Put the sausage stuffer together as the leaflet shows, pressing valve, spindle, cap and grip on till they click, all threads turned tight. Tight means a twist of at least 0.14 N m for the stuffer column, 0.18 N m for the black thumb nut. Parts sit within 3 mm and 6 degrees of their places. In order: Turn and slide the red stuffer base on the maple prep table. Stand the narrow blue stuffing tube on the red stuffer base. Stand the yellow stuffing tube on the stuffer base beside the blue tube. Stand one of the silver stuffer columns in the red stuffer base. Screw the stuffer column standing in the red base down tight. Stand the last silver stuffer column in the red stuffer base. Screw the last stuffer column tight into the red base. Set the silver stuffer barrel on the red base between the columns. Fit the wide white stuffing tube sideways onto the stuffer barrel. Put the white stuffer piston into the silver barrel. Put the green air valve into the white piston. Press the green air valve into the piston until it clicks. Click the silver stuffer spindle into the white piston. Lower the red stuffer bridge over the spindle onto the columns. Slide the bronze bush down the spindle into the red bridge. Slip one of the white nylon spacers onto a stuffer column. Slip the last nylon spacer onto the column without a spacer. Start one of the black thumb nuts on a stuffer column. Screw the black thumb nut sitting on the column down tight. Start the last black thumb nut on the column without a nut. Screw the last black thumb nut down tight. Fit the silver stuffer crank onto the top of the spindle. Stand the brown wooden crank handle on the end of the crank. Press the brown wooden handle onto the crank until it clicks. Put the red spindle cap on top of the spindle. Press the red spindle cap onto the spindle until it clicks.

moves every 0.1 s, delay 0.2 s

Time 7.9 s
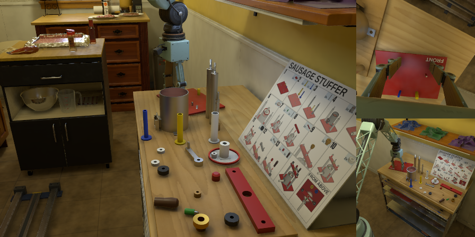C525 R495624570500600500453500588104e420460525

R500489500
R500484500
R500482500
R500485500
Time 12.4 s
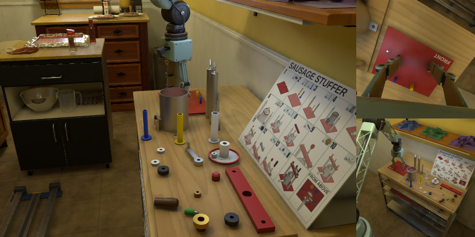C525 R498624570501600501455500589104e421461524

R496500498499496501500
R497498499499496501500
R499494499
R499489500
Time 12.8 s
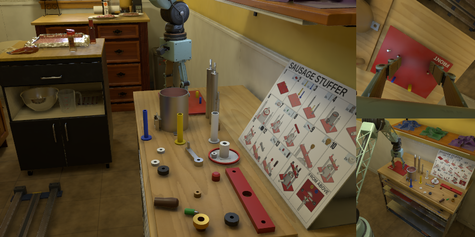C525 R497624569501600500448500585104e420460524

R500484500
R499481500
R500485500500500500500
R500492500
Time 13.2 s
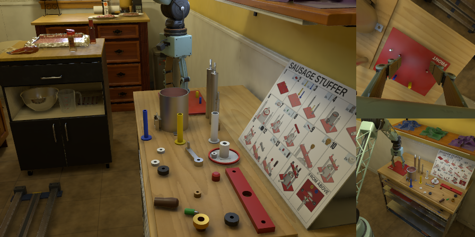C525 R497617569500600500448500586104e418457523

R500498500
R500499500
hold
hold
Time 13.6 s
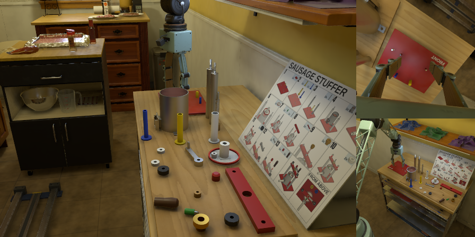C525 R497615569500600500448500585104e418456523

R504498501500504499507
R508496501501509498500
R514494501502518496500
R517494500502525494500
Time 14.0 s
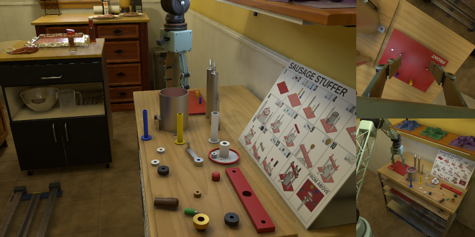C525 R499614569502600501456500590111e418456523

R516498500502524495500
R513503501502518496500
R508507500501509497500
R503507500501503498500
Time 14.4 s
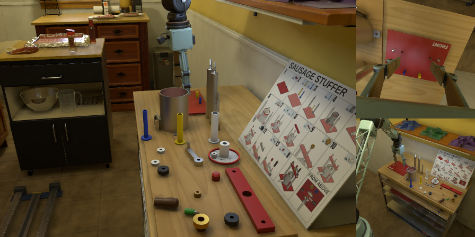C525 R505614569508600501485500599111e418456522

R500504500
hold
hold
hold
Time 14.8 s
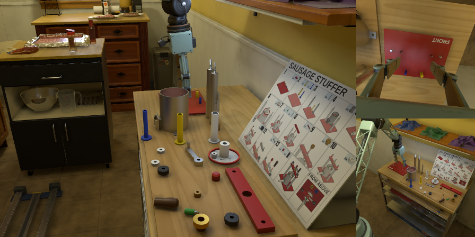C525 R506615569510600502487499599111e418457522

R500505500499500501500
R499509500499500503500
R499515500499500505500
R499517500499500506500
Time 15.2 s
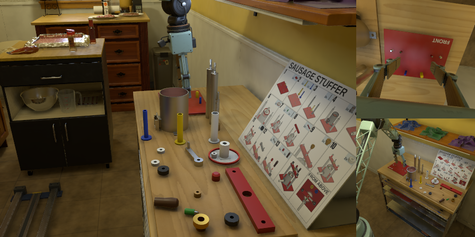C525 R506617570508600501487500599111e420458523

R500517500499500505500
R500512500500500504500
R497506499
R495502499
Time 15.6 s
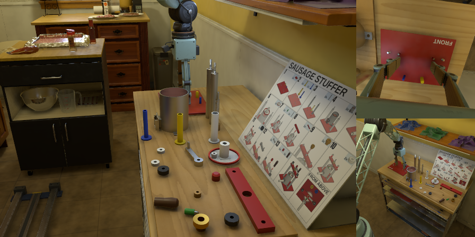C525 R505624569500600500487500599111e424465524

R491500499
R490499499
R487499498
R483500497499500501500
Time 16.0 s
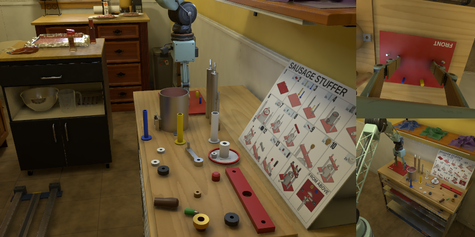C525 R504624569501600501487499599111e423464524

R481500497
R480500497
R480500497
R480500497
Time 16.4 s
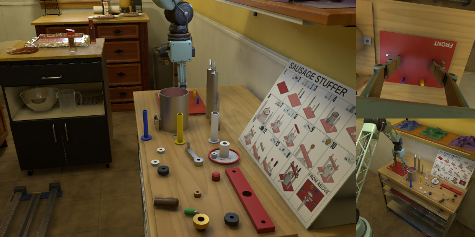C525 R500624569502600500487500599111e422462524

R487499498
R493499499
R497495500
R497490500
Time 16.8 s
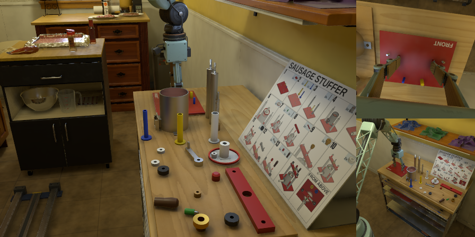C525 R497624568502600500487500599111e420460524

R497483500
R497480500
R498484500
R500491500
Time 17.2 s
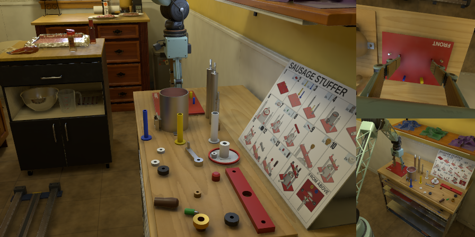C525 R496618568501600500487500599111e418457523

hold
R500499500
hold
hold
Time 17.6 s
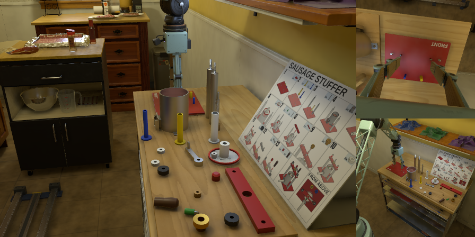C525 R497616568500600500487500599111e418456522

R493497498500500500460
R485494494500501500460
R475487486500503499460
R470483476500505499500
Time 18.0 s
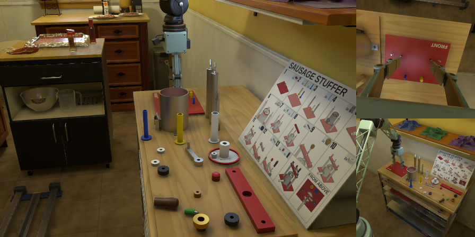C525 R492614567501600500488500599107e416454522

R469479466499507499460
R474480459499508499460
R479481455498508499465
R484480451498509500500
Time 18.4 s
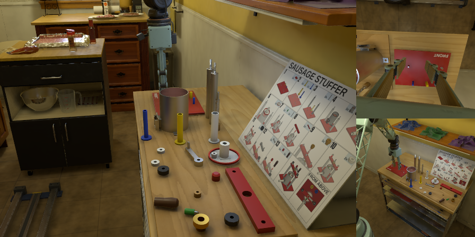C525 R480606552505600500499500600051e405439513

R488481450498510500500
R490483449498510499500
R492483449498510498500
R494483449498510498500
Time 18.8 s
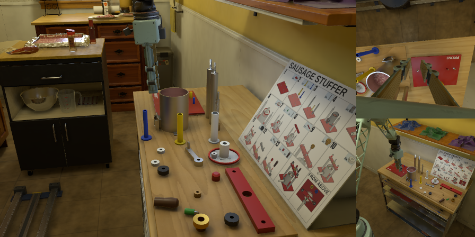C525 R475599534507600499511500599038e397427501

R495484448498510499500
R494485448498509499500
R495488447498509499500
R495491447498508498500
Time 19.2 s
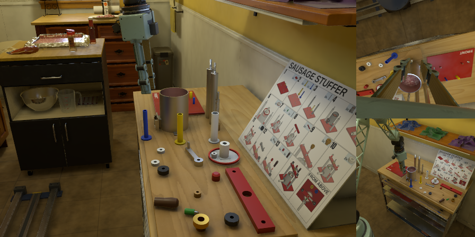C525 R472592512511599498524499597038e390419488

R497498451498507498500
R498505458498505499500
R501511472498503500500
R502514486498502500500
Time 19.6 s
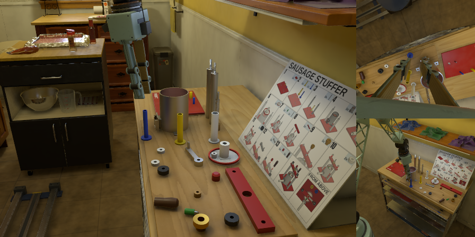C525 R469591492513599497534498594037e386415477

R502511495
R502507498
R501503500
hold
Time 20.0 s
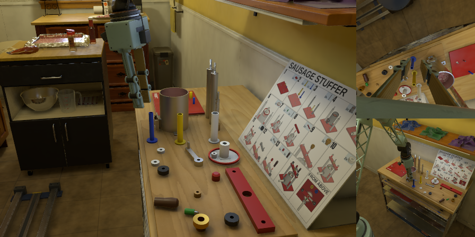C525 R470595488513599496536499593037e390417477

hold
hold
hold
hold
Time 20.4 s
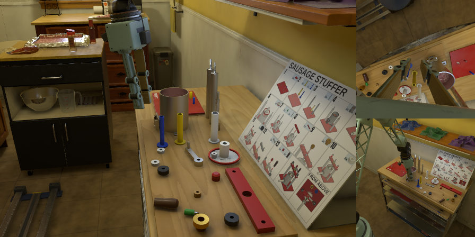C525 R470596489513599495536500593038e390417477

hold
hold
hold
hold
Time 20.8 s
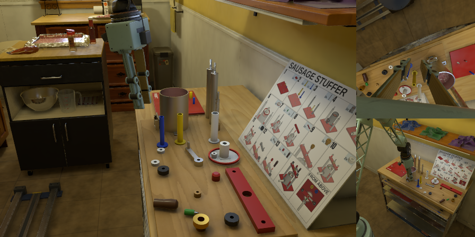C525 R470596489513599495536500593038e390417477

R506498494
R514495487
R525492477
R531492472
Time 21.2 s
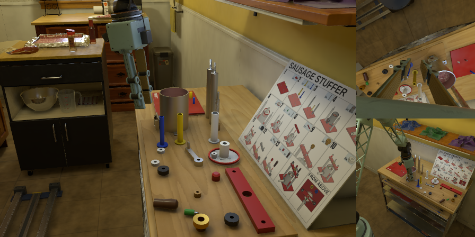C525 R473595486513599495536500593037e391418475

R527499476
R518506485
R508508494
R502506498
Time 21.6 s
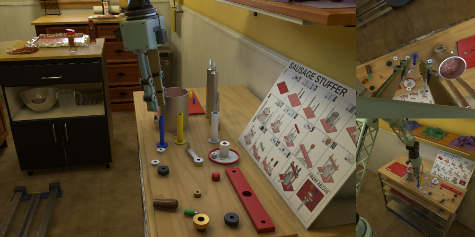C525 R483594476512599496535500594038e396421470

R500503500
hold
hold
hold
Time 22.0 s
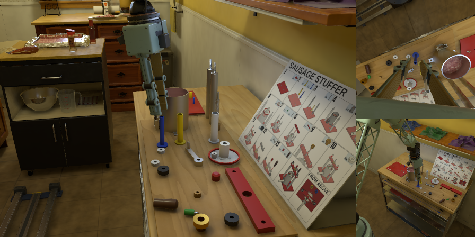C525 R484596476513599495535500593037e398422470

R501509499
R503519499
R504531498
R504535498
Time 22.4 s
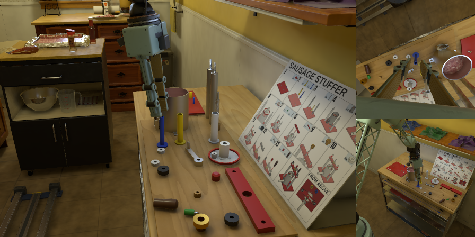C525 R485601475513599495536500593038e400423470

R504529498
R502518499
R500506500
hold
